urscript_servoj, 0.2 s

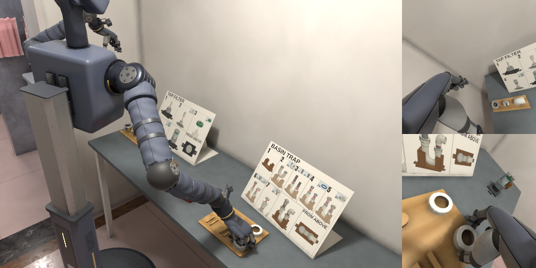R joints -47 40 13 85 1 -46 103, 139 -628 29, 0 0 -100, 8 -100 0, 47, tips 15 17 124, 24 78 125, 6 79 125, -10 40 64, -21 40 57. L joints 73 63 -45 124 69 -97 50, 484 272 546, 0 0 -100, -100 0 0, 96, tips 15 12 123, 21 -106 124, 4 -106 125, -13 -107 122, -28 -104 102. Torso joints 919. Base. Camera -703 -885 1001, 77 41 -50, 48 -87 3
servoj([-0.8136, 0.7063, 0.2259, 1.4853, 0.0215, -0.8086, 1.8045]) # right
rq_move(131) # right
set_thumb([0.015, 0.017, 0.124]) # right
set_index([0.024, 0.078, 0.125]) # right
set_middle([0.006, 0.079, 0.125]) # right
set_ring([-0.010, 0.040, 0.064]) # right
set_little([-0.021, 0.040, 0.057]) # right
servoj([1.2823, 1.0969, -0.7877, 2.1566, 1.2057, -1.7012, 0.8759]) # left
rq_move(0) # left
set_thumb([0.015, 0.012, 0.123]) # left
set_index([0.021, -0.106, 0.124]) # left
set_middle([0.004, -0.106, 0.125]) # left
set_ring([-0.013, -0.107, 0.122]) # left
set_little([-0.028, -0.104, 0.102]) # left
set_torso([0.919])
set_base([0.000, 0.000, 0.0000])

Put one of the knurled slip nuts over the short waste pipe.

servoj([-0.8398, 0.7175, 0.2342, 1.5258, 0.0260, -0.8219, 1.8045]) # right
rq_move(171) # right
set_thumb([0.017, 0.046, 0.117]) # right
set_index([0.022, 0.063, 0.123]) # right
set_middle([0.005, 0.063, 0.121]) # right
set_ring([-0.010, 0.040, 0.061]) # right
set_little([-0.021, 0.040, 0.056]) # right
servoj([1.2822, 1.0977, -0.7873, 2.1565, 1.2062, -1.7007, 0.8754]) # left
set_base([0.000, 0.000, -0.0005])
